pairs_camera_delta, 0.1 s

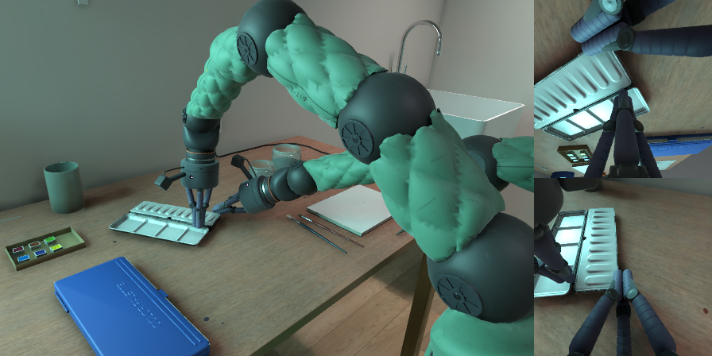R -121 78 963, -84 32 45, 7 -75 66, 2. L -157 102 888, -7 96 27, 95 15 -26, 2. Camera 473, 4 -92 -39

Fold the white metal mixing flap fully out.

R: position x=-1 y=+2 z=-1 rotation rx=-0.2 ry=-0.1 rz=-0.2 grip=-2 | L: position x=+1 y=-12 z=-2 rotation rx=+1.9 ry=+0.0 rz=-0.4 grip=-2
